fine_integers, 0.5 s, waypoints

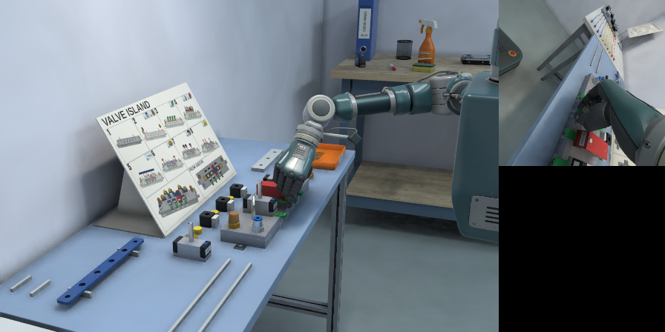R 485 -215 48, 25 3 -97, -9 100 1, 0, tips 16 37 123, 16 57 125, 6 44 66, -10 42 59, -22 41 54. Base. Camera 51 859 556, 42 -84 -34, -89 -45 -1
48546,-21481,4839,-1358,28871,297,0,1576,3662,12325,1649,5727,12465,645,4419,6600,-977,4193,5915,-2157,4061,5385,0,0,0

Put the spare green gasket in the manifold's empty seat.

48524,-21507,4306,-1355,28876,300,0,1586,3954,12234,1687,5421,12369,635,4374,6687,-989,4140,5968,-2106,4034,5405,-3,-15,-2
